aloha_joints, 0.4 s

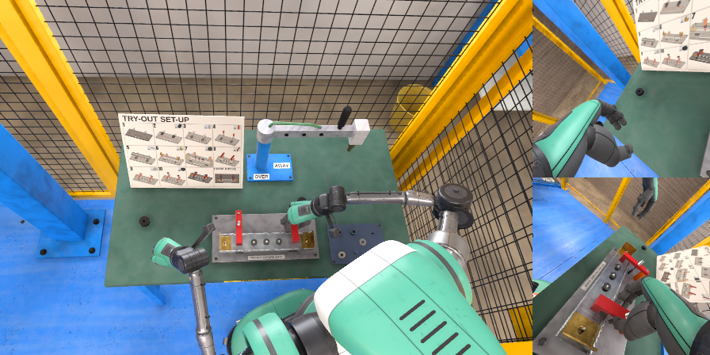R joints 57 59 -83 121 70 -43 -8, 353 -78 96, -2 1 -100, 37 93 0, 16, tips 14 32 124, 23 63 125, 5 64 125, -10 43 56, -22 42 51. L joints 0 23 4 130 2 -99 38, 409 330 169, 0 0 -100, -82 -58 -1, 33, tips 15 -23 125, 23 -71 125, 6 -71 126, -10 -40 66, -21 -39 59. Torso joints 382. Base. Camera 54 286 1336, 37 -26 -89, -43 -90 8
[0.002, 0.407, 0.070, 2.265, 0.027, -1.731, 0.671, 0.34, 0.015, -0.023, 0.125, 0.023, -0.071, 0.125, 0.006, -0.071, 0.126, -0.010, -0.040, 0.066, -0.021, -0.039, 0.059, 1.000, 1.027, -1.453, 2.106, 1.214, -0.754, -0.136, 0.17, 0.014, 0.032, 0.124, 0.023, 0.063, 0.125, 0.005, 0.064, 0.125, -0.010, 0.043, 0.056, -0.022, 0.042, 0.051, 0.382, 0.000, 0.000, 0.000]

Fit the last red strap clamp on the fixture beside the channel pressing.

[0.002, 0.407, 0.069, 2.264, 0.027, -1.731, 0.671, 0.34, 0.015, -0.023, 0.125, 0.023, -0.071, 0.125, 0.006, -0.071, 0.126, -0.010, -0.040, 0.065, -0.021, -0.039, 0.059, 0.983, 1.019, -1.461, 2.088, 1.199, -0.735, -0.143, 0.03, 0.014, 0.035, 0.123, 0.023, 0.062, 0.124, 0.005, 0.062, 0.124, -0.011, 0.042, 0.056, -0.021, 0.041, 0.052, 0.382, 0.000, 0.000, 0.000]
